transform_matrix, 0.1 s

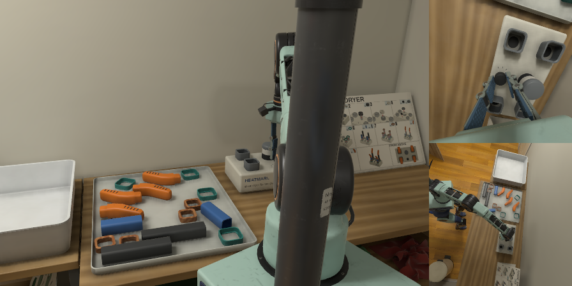R 538 -431 119, 0 0 -100, 98 21 0, 30. Base. Camera -317 415 608, 77 -52 -35, -56 -83 1
matrix: -0.209 0.978 0.004 0.538 0.978 0.209 -0.001 -0.431 -0.001 0.004 -1.000 0.119; gripper: 0.030
base: 0.000 0.000 0.000

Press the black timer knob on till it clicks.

matrix: -0.209 0.978 0.012 0.538 0.978 0.209 -0.004 -0.431 -0.006 0.011 -1.000 0.112; gripper: 0.000
